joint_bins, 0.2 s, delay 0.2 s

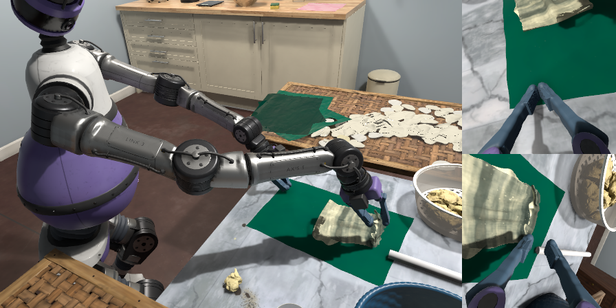R joints 70 32 -56 33 54 -60 -52, 738 -493 75, 46 -14 -88, 66 -61 45, 22. L joints 69 -23 -90 29 67 -39 8, 611 -221 17, 41 -46 -79, -75 -67 0, 0. Torso joints 150. Camera 260 -1043 687, 19 83 -52, 96 -26 -6

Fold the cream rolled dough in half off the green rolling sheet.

128 128 128 128 128 128 128 57 128 128 128 128 128 128 128 0 128
